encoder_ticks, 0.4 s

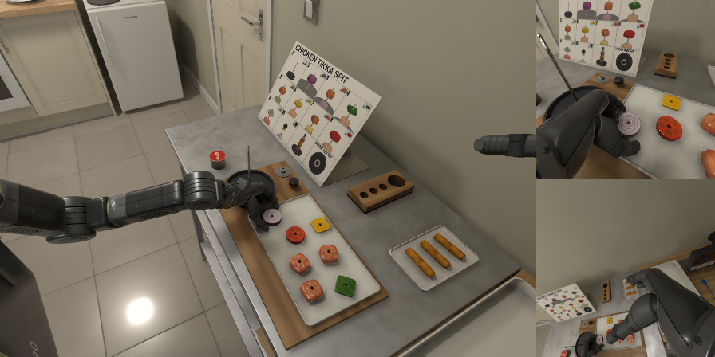R joints 91 56 -42 98 -98 90 -84, 503 -259 504, 28 77 -57, 81 -51 -29, 96, tips 15 -12 123, 21 106 124, 4 106 125, -13 107 122, -28 104 102. L joints 19 23 -31 104 7 -62 80, 527 127 30, 30 -50 -81, -87 -50 -1, 42, tips 16 -7 124, 15 -86 126, 6 -43 74, -10 -40 66, -21 -39 59. Torso joints 389. Camera 189 -271 675, 45 55 -70, 78 -62 2
3080,2687,1574,3158,932,3068,1094,96,15,-12,123,21,106,124,4,106,125,-13,107,122,-28,104,102,2264,2314,1700,3226,2128,1341,2954,42,16,-7,124,15,-86,126,6,-43,74,-10,-40,66,-21,-39,59,389

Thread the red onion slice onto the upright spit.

3080,2686,1574,3157,931,3068,1094,96,15,-12,123,21,106,124,4,106,125,-13,107,122,-28,104,102,2259,2314,1700,3221,2130,1348,2956,22,15,-22,124,15,-70,126,6,-43,74,-10,-40,66,-21,-39,59,389
